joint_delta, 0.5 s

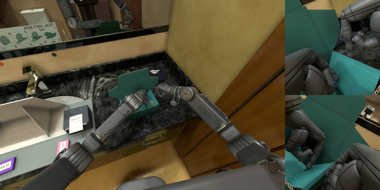R joints 17 37 -25 92 72 -37 -22, 560 -171 77, 22 40 -89, 79 45 41, 0, tips 17 37 67, 15 39 104, 5 37 62, -9 34 56, -18 32 50. L joints 32 2 -53 79 4 -51 55, 554 -115 52, 12 -36 -93, -97 15 -18, 0, tips 18 -37 68, 14 -43 105, 5 -37 63, -8 -34 56, -19 -33 50. Torso joints 794. Base. Head -10 51. Camera 128 -15 638, 62 -11 -78, -17 -98 0

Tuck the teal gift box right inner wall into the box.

R502495497496495501501500t500500500i500502501m500500501r500500500l500500500 L518469466413478552542500t500499500i500501500m500501500r500500500l500500501 B500500500
